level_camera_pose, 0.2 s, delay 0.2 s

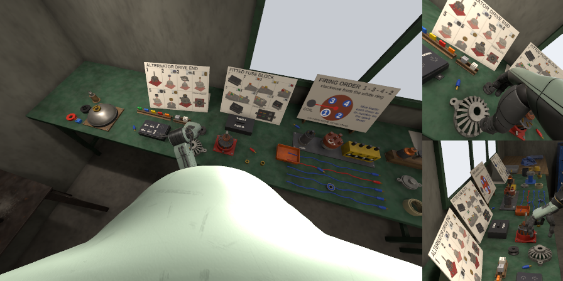R -110 791 468, 0 100 2, 29 -2 96, 69, tips 20 12 149, 31 100 150, 8 100 150, -13 48 79. Camera 918, 0 87 50, 100 0 0
R472698367500600502529498596069t500500500i500500500m500500500r500500500

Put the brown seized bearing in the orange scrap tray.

R482684368500600502540498592068
